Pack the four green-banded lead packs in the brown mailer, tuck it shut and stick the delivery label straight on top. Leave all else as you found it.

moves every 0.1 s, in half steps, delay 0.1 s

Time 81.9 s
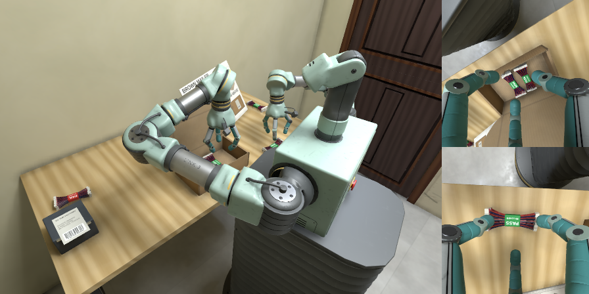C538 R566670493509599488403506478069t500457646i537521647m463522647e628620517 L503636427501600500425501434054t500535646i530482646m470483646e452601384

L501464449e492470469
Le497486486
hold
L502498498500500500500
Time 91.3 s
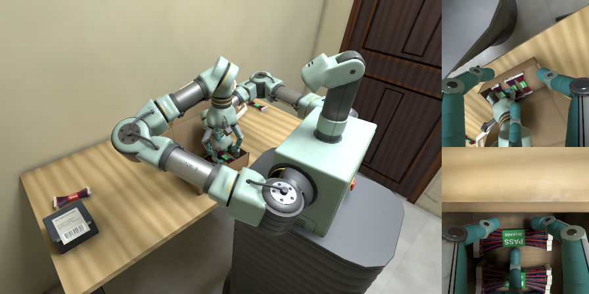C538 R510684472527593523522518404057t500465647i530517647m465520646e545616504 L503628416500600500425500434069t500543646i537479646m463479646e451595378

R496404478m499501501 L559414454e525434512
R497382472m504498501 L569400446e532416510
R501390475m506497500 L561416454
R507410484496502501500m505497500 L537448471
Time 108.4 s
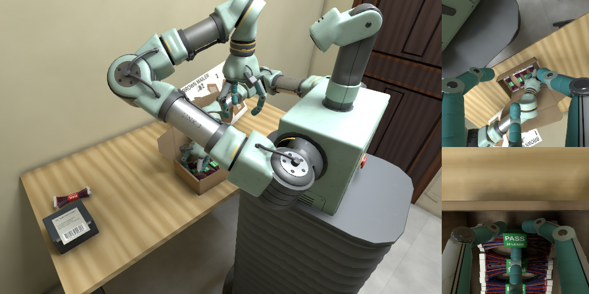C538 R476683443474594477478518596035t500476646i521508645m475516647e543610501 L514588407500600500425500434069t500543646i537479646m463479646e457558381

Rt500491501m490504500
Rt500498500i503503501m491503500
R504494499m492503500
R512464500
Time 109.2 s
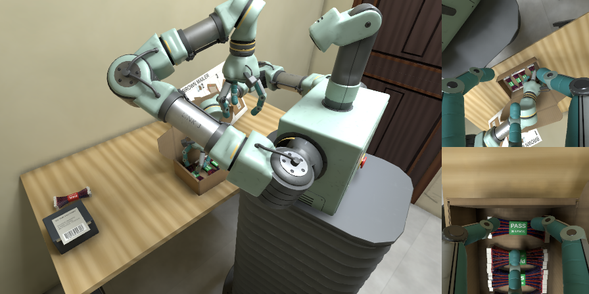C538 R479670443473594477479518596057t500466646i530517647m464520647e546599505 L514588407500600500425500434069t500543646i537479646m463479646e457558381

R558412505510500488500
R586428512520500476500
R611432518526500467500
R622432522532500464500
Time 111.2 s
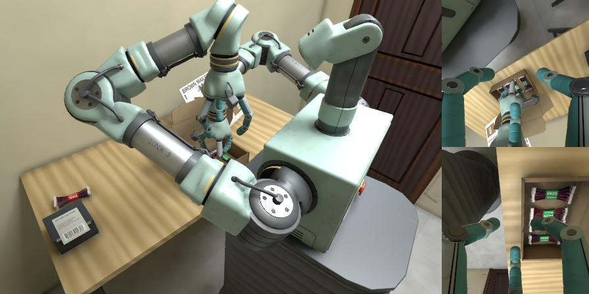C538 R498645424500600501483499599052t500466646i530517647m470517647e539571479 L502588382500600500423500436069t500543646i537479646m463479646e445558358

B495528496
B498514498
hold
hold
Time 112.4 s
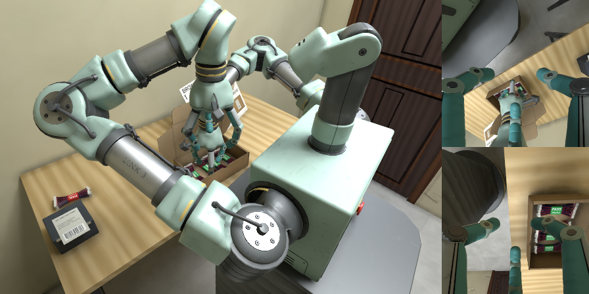C538 R493645414500600500485500599052t500466646i530517647m470517647e535571468 L497588372500600500422500437069t500543646i537479646m463479646e439558348

hold
hold
R490468519500508502500t500493500i506504500m494503500 L474514520510510491500t500503500i503498500m497498500
R479436544498518502500t500488500i510506500m490506500 L445532547520520481500
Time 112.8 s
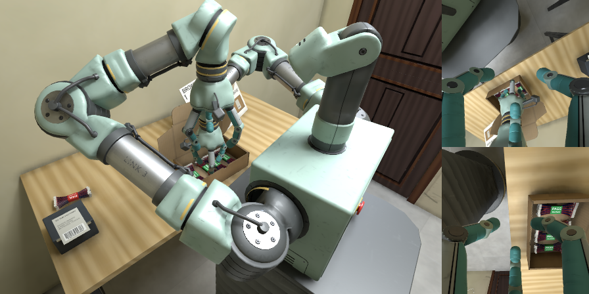C538 R493645414500600500485500599053t500466646i530517647m470517647e536571468 L497588372500600500422500437069t500543646i537479646m463479646e438559347

R466404569497528505500 L416552574534532470500
R463390582497536505500 L401562588543540466500
R463384590495544507500 L396566593551544464500
R469382597495552507500 L395568598557544462500
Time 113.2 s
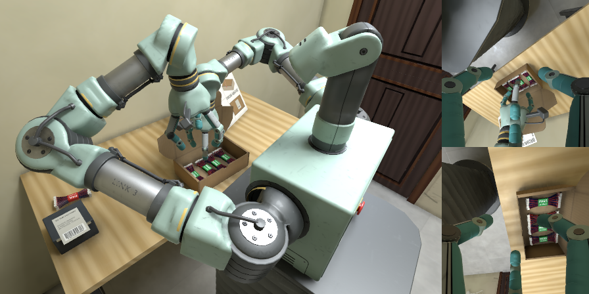C538 R487630426498600499502501600075t500454646i539522647m461523647e545562470 L483597386519597517414525456075t500546646i539477646m461477646e427579334

R476386604494562508500 L400570601560542464500
R482392613492570508500 L401572604562540465500
R492404621487578507500 L403572606561536470500
R502416627483586506500 L403572608561532472500e522624505
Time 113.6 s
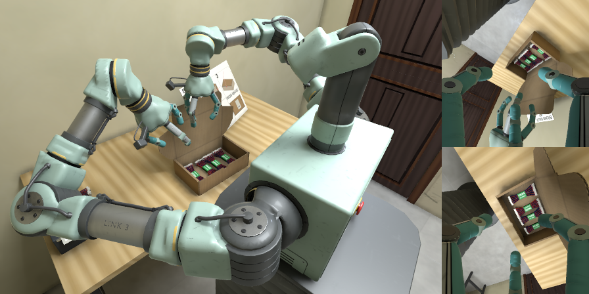C538 R483611444492600496538506592075t500454646i539523647m460523647e555556471 L467609404547579539416553492075t500546646i539477646m461477646e425605325

R517436629480590504500 L406572609562526474500
R529456627478592503500 L410574611560522474500
R541482616477586499500 L419568602557518479500
R548500604477578497500 L429562596553514480500
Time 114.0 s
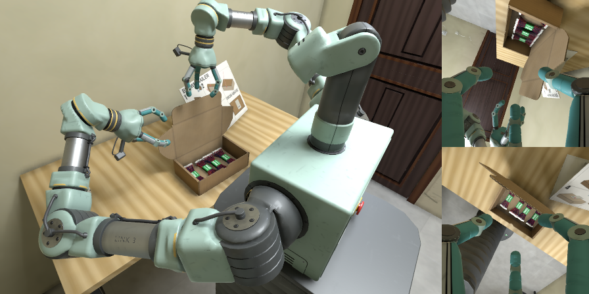C538 R485601466486598490579517559075t500454646i539523647m460523647e564556474 L451621423565554553427563525075t500546646i539477646m461477646e430620331

R559518597478572495500 L440554587551510482500
R569536597478570493500 L452546578551508482500
R582554598477568491500 L467534563545506484500
R589572595477562491500 L484518538530502489500
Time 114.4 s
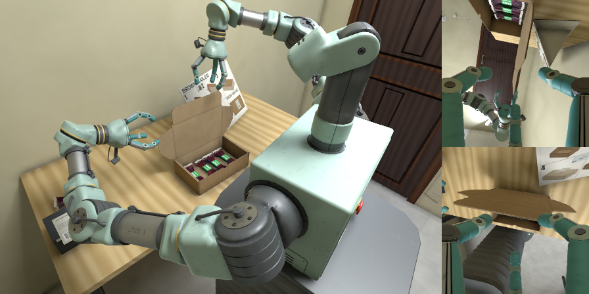C538 R493603481483597483595520522075t500454646i539523647m460523647e571560477 L441629436573532560435561546075t500546646i539477646m461477646e434624341

R591578584482552492500
R583578567486538491500
R566562547490526492500
R538536524495514495500
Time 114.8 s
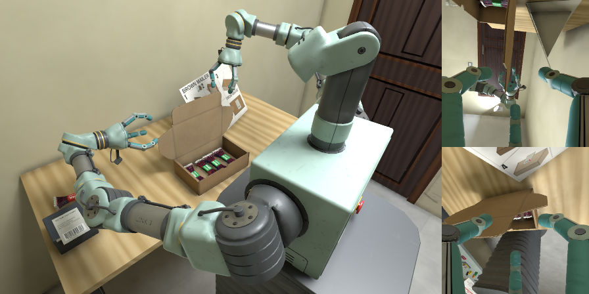C538 R510618498482596476598515486075t500454646i539523647m460523647e584571481 L439632442575520563439557555075t500546646i539477646m461477646e438623348

hold
hold
hold
hold
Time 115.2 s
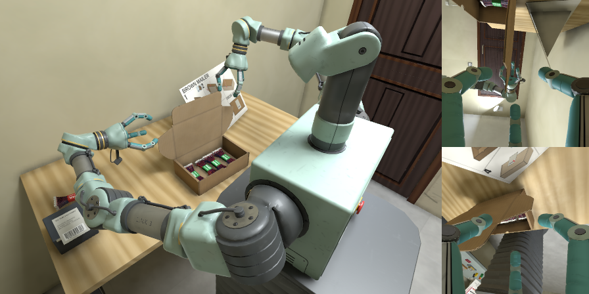C538 R513621500482595476597513481075t500454646i539523647m460523647e586573481 L438632442575520563439557555075t500546646i539477646m461477646e438623348

hold
hold
R501496494 L505496495
L507496494
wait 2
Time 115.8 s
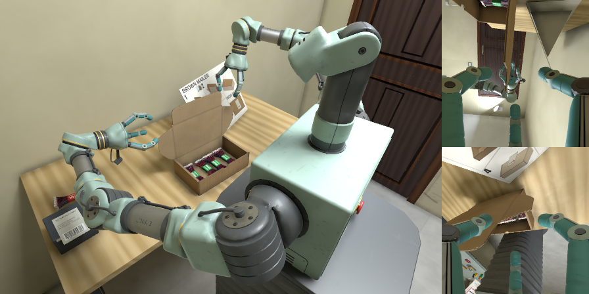C538 R513621500482595476597513482075t500454646i539523647m460523647e586573481 L439631442575521563439557555075t500546646i539477646m461477646e438624348

hold
L526496515
L551496534502500502500
L574496553505502503500
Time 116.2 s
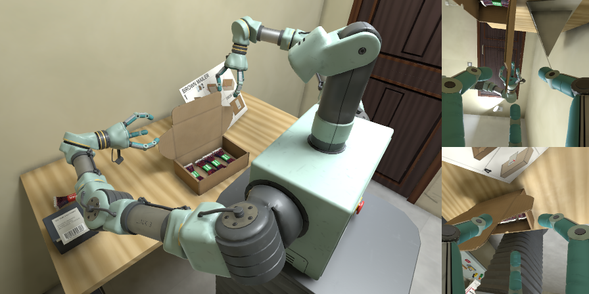C538 R513621500482595476597513482075t500454646i539523647m460523647e586573481 L441631443575520563439557555075t500546646i539477646m461477646e438624348

L579496558507502505500
L579494560512502509500
L570494556520500518500
L550492538535504527500
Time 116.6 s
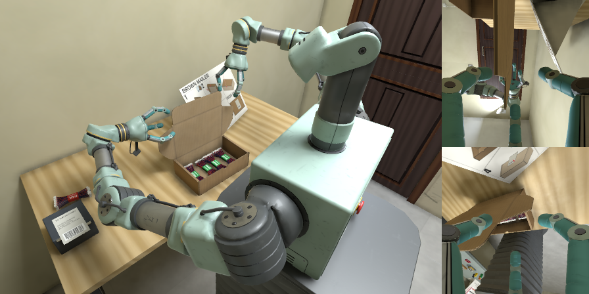C538 R513621500482595476597513482075t500454646i539523647m460523647e586573481 L455631455575520563436550559075t500546646i539477646m461477646e444628355

L526492517548506538500
L517492492555506545500e509532488
L519490477559500550500
L523494466559494550500
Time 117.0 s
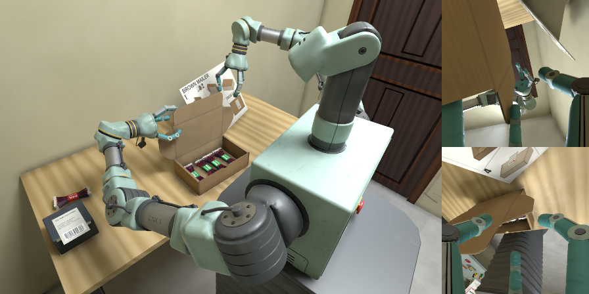C538 R513621500482595476597513482075t500454646i539523647m460523647e586573481 L460630456572519567430514570076t500546646i539476646m460477646e446634353

L525496464559486550500
L525506464560484548500
L523516466562482548500
L518534471559482544500i501505501
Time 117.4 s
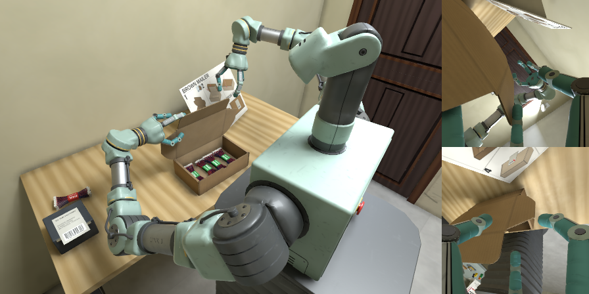C538 R513621500482595476597513482075t500454646i539523647m460523647e586573481 L463630451563514577427475564078t500546646i537471646m457480646e447643344

L513552477554482539500i503509501
L507568486i505510501
L501574496515492511500i505507501m508497501
L498554502502496502500i505505500m510497501
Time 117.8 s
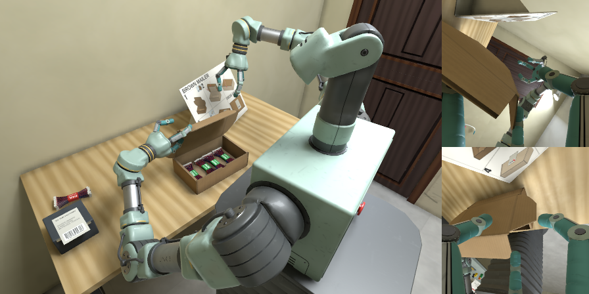C538 R513621500482595476597513482075t500454646i539523647m460523647e585573481 L465638448554503584430446547079t500546646i539479647m452479646e456658335

L498532502m512498501
Li500499499m515498500
L500508500i499497500m515497500
Li498496500m516497499
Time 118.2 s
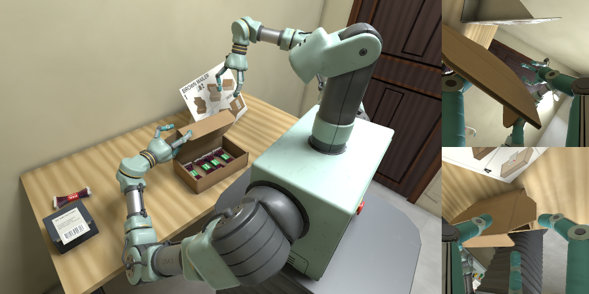C538 R513621500482595476597513482075t500454646i539523647m460523647e585573481 L465642448553502585429446546079t500546646i541480647m453480647e457659334

Lm516496499
Lm516495499
Lm515495499
Lm514496498
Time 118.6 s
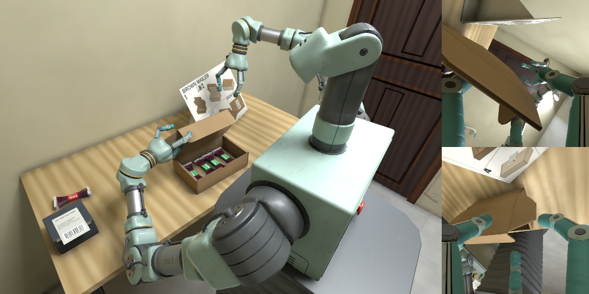C538 R513621500482595476597513482075t500454646i539523647m460523647e585573481 L465642448553502585429446546077t500546646i540477647m459477647e457659335

Lm513496498
hold
Lm512498499
Lm511498499
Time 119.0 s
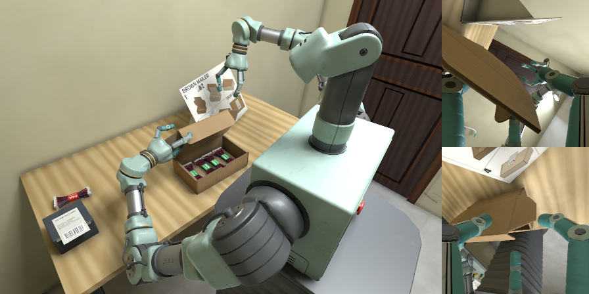C538 R513621500482595476597513482075t500454646i539523647m460523647e585573481 L465642449553502585429446546076t500546646i540477647m462475647e457659335

R499498494
R486504476502502500500 Lm510499499
R471510451506502499500
R464518439508502498500 Lm509499499
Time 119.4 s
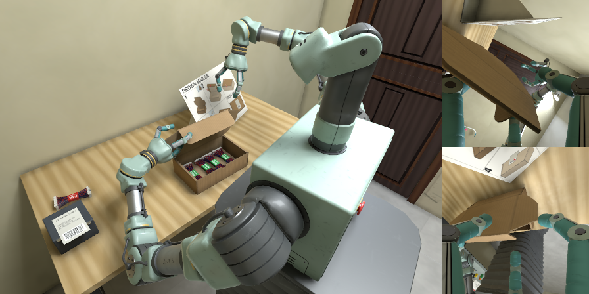C538 R512622498482596476597513481075t500454646i539523647m460523647e585573481 L465642449553502585429446546075t500546646i540477647m462476647e457660335

R466522440508502498500
R481536453 Lm508500499
R497550468
R509556477
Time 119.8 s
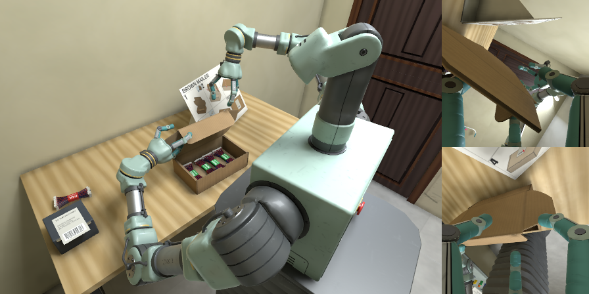C538 R507628489483597481597513481075t500454646i539523647m460523647e585576482 L465642449553502585429446546076t500546646i540477647m461476647e457660335

R513546483500500502500
R508536488 Lm508500499
R501532496 L499502496
R498524500 L494494483498502502500
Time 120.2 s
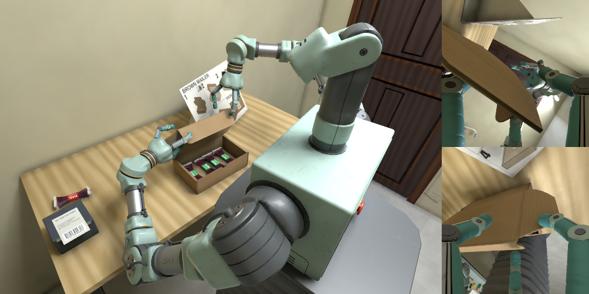C538 R508635487483597481597514481075t500454646i539523647m460523647e587579482 L465642449553502585429446546075t500546646i540477647m461477647e457660335

R498512500 L488480466495502505500m507499499e481490482
L481470445488504511500
L481462433481508517500m502500499
L487458441471512527500m495501501
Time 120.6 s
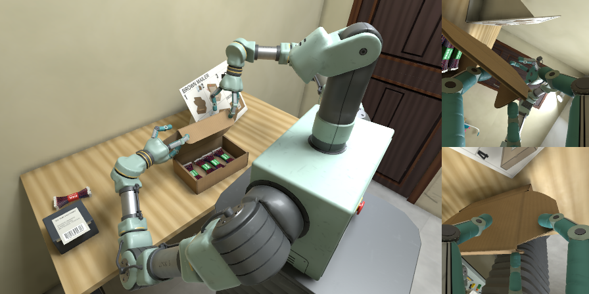C538 R508637487483596480597514481077t500454646i539523647m459524646e587581483 L463639441554510583433445550072t500546646i540477647m468476646e452657329

Rm502499500 L496452462463518537500m493501501
Rm502498501 L504444481453522546500
L508440488446524553500
L508442488446522553500m498500500
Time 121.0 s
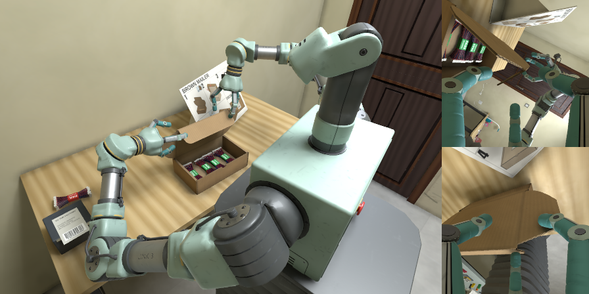C538 R508637487483596480597513481076t500454646i539523647m459524646e587581483 L463631436557543570454446571075t500546646i540477647m461477647e436635331

L506448488450520550500
Rm503498500 L502460502455518545500
L496470519458518542500
Rm503498500 L490480539456520543500
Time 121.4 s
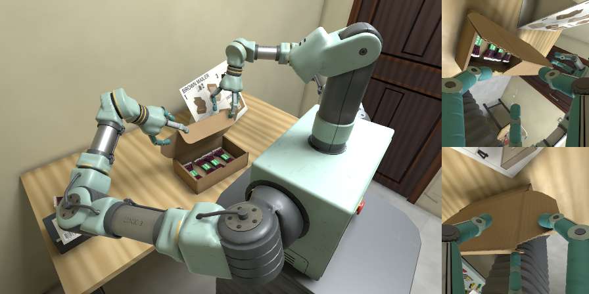C538 R508637487483596480597513481076t500454646i539523647m459523646e587581483 L463625436547575547477459588076t500546646i540477647m460477647e431608343

L487484552451522548500
Rm503498501 L490494554457518545500
L494506546467514536500
L498528537477508524500
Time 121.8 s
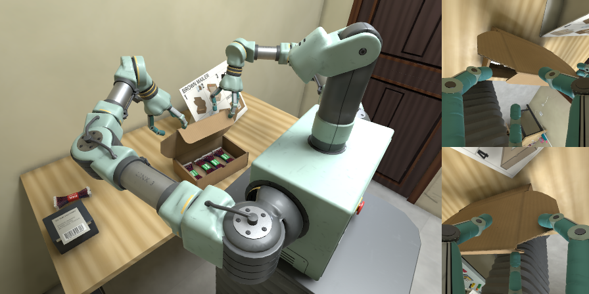C538 R508637488483596480597513481076t500454646i539523647m459523647e587581483 L460625443531592523494478597076t500546646i540477647m460477647e438590359

L506548534485506516500
Rm504499500 L509554523492504510500
L510548506
L507536496
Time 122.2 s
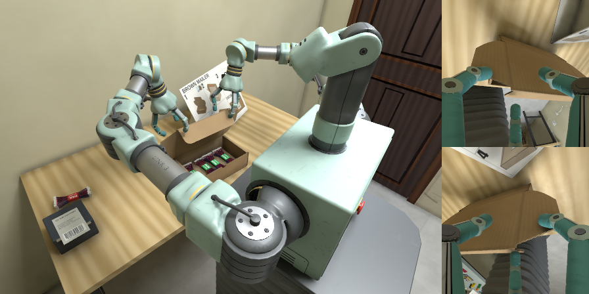C538 R508637487483596480597513481075t500454646i539523647m460523647e587581483 L461632449523596513499486599076t500546646i540477647m460477647e447586370

L503530495
L500520498500500500500
Rm503500500
Rm502500500
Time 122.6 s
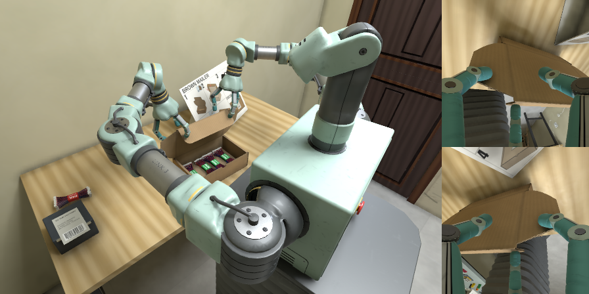C538 R508637487483596480597514481075t500454646i539523647m461522647e587581483 L461637448522597513500486599076t500546646i540477647m460477647e447589370

L502500498
hold
Lm501500500
R504502499496508501500 L499502494501492496500
R513508501482528504500m501501500 L495508485502472481500
R521514501466548512500 L491514477504452462500e464568457
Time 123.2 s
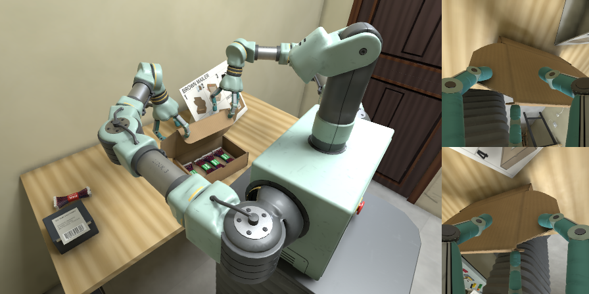C538 R508638487481596478596514476075t500454646i540522647m461523647e588582483 L461638448525596515494486599076t500546646i540477647m460477646e446591369

R527522500451560519500e565550498 L491522471508440447500e452600435
R526526496442560525500 L495526470515440437500e455626420
R523526491440556532500i500503500 L500528473520444434500
R515526486444550533500i499505500m502497500 L508528480521450440500i499495500m502504500
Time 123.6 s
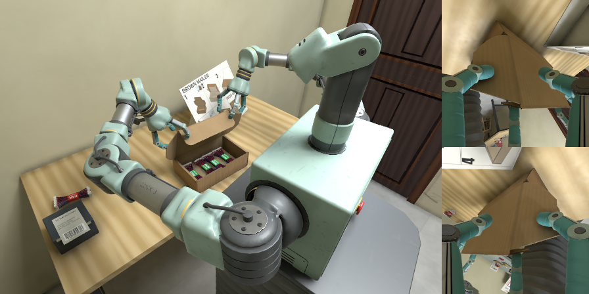C538 R511641487462585462583513446076t500454646i540519646m460526647e597588482 L461641445544585530463487592077t500546646i541480646m459474647e439603360

R505520478461540525500m502496500 L518522488517460455500
R494514473475524516500i499506501m501495500 L528514498510474471500i499494500m503505500
R482510467485506507500m501495500 L535510509505494485500m503506500
R474508465490490502500i500505501m501495500 L538508516502510491500i500495501
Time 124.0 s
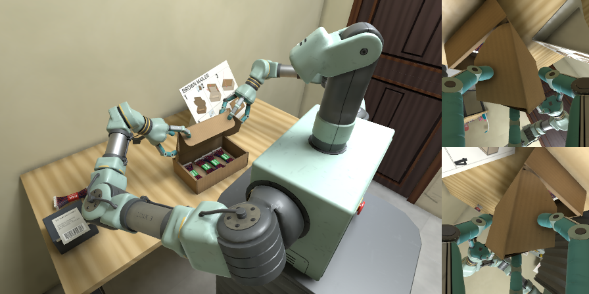C538 R511644483443568454568509427076t500454646i540523647m460524646e608596480 L464644444556568547442492581076t500546646i540478646m460476646e438623349

R467504464496478499500 L540506524499522496500i499495501
R470502468500474498500 L536504523498526498500m502503501
R479500478m501498501 Li499498500
R491498486500490500500 L513500505500510500500i499500500
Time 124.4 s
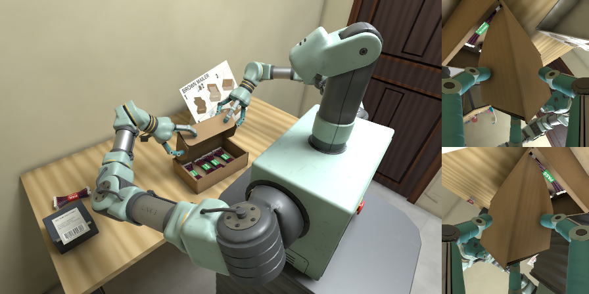C538 R507645479450568446577507436077t500454646i540526647m460522646e601597481 L470645448563568539453493588077t500546646i540474647m460478647e441620356

Ri499499500 Li499501500
Rm501499500 Li499502500
Ri498498500m501500500 Li498502500m502501500
Li498502500
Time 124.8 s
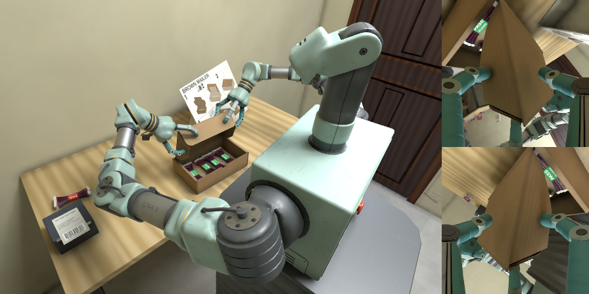C538 R507645478450568446578507438077t500454646i541525647m461521647e601597482 L470645448563568538454493589077t500546646i541475647m460479647e441620357

Rm500501500 Li498502500
R503508487496502501500i497498500 L510508492501498496500i497503500m501500500
R511518477490504502500 L518520481500496490500
R520530469484504504500i497498500m501501500 L524532472501494485500i497503500
R522534468484504504500 L526538471500494484500
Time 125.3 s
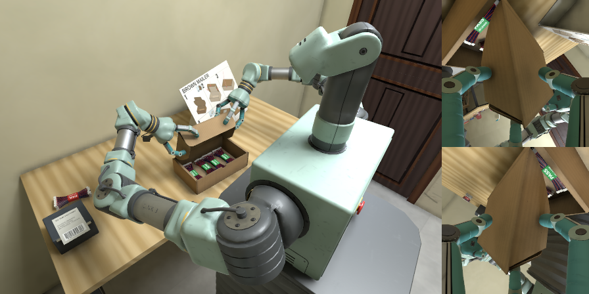C538 R507646477450566445577506437076t500454646i540523647m460523647e602597481 L471646447564566538453494588076t500546646i540477646m460477647e441622355

R522536468496504509500i498499500 L524538472509496494500
R520534469512502518500 L525534474521498510500
R520532471528500522500 L522532472528500522500
R520530471535498521500 L523530474527500531500i499499500
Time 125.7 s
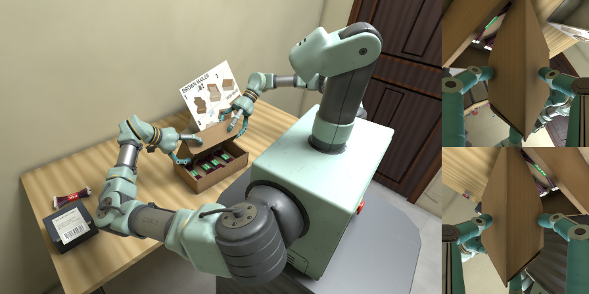C538 R511652472445562443576507435076t500454646i539522646m459524647e608600480 L475652442566562542451493587076t500546646i539478646m459476647e441631348

R519526473545498508500m502498499 L521528475518502543500m503502499
R517522476554498492500i499501500 L519524477502502555500
R516516478562498476500e497466503 L518518480488502566500m504502499e483446524
R514514478568500464500m502499500e468456513 L516516480477500573500i499499501e487422552
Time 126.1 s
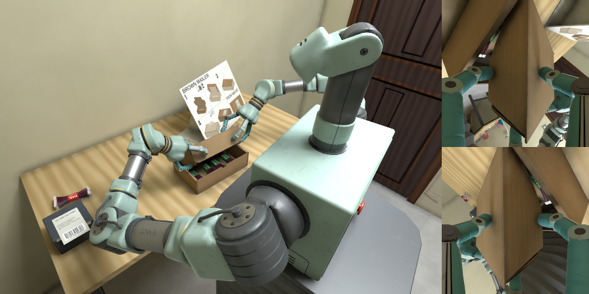C538 R515658468443573462576529442077t500453646i540523647m460523646e616598477 L479658438548573549458471586077t500547646i540477646m459477646e439632343

R512516479569504460500e447460520 L516516482474496576500
R512518479569508462500t500502500e427470523 L516518482476492575500i498500500m504501500
R510522481567512469500i500499500e415482523 L517522484481488570500t500498501i499500500e519412582
R508526482565514477500t500503500i501500500e407492523 L517528484490486564500m503502501e526412580
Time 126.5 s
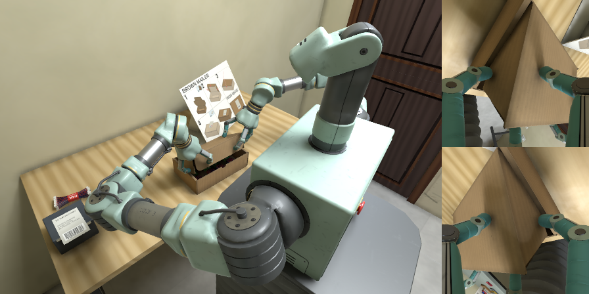C538 R518662465462592496582532453077t500452647i539523646m460523646e606592480 L480662435510592538470467589077t500547646i539477647m460476646e439617355

R505520487548512487500e422500516 L511524487495488550500i501500500e525428564
R502512491530508495500t500504500e451502509 Le517460537
Lm503503500
Lt500497499
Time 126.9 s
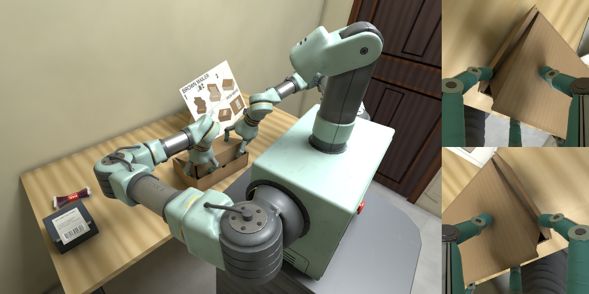C538 R519666464469593522582537457077t500453647i539523646m460523646e597592482 L482665433484592535474462589077t500547647i539477647m460476647e442608363

hold
hold
R501488496489504472500 L503488495470496494500
R504478489477508446500m503498500 L507480494442494489500
